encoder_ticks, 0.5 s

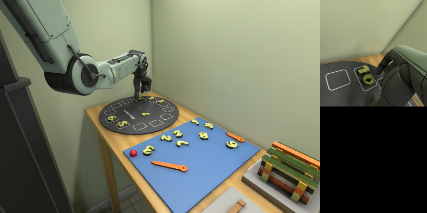R joints -89 14 78 10 -54 -5, 33 604 910, -12 2 -99, -5 100 2, 31, tips 21 21 131, 21 91 132, 8 52 89, -14 48 79. Torso joints 827. Base. Camera 415 -185 1270, -28 85 -44, 95 32 0
1034,2209,2937,2160,1428,1995,31,21,21,131,21,91,132,8,52,89,-14,48,79,827,0,0,2048

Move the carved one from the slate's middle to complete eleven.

1139,2218,2932,2396,1268,1515,32,21,21,131,21,91,132,8,52,90,-14,48,80,827,0,0,2048
